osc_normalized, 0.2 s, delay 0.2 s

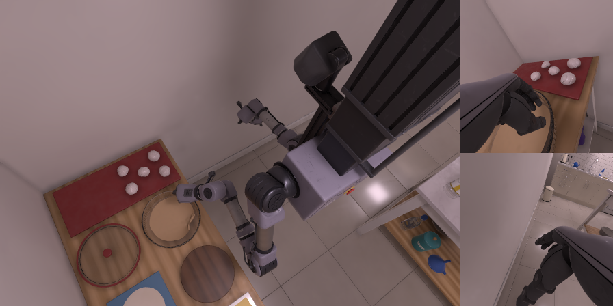R 562 -170 824, 31 6 -95, -14 -98 -11, 96, tips 15 -12 123, 26 105 124, 5 106 125, -16 106 122, -40 102 103. L 313 373 965, 20 0 -98, -60 -79 -12, 21, tips 15 -29 125, 22 -65 125, 5 -64 125, -11 -40 66, -27 -37 59. Base. Camera -132 549 2242, 35 -32 -88, -54 -84 8

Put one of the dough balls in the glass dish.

[0.000, 0.000, 0.000, 0.000, 0.000, 0.000, -1.00, 0.000, 0.000, 0.000, 0.000, 0.000, 0.000, 0.000, 0.000, 0.000, 0.000, 0.000, 0.000, 0.000, 0.000, 0.000, 0.079, 0.018, -0.012, -0.044, -0.070, 0.042, 0.54, 0.000, 0.009, 0.002, 0.001, -0.012, 0.000, 0.000, -0.018, 0.000, 0.000, 0.000, 0.000, 0.000, 0.000, 0.000, 0.000, 0.000, 0.000]
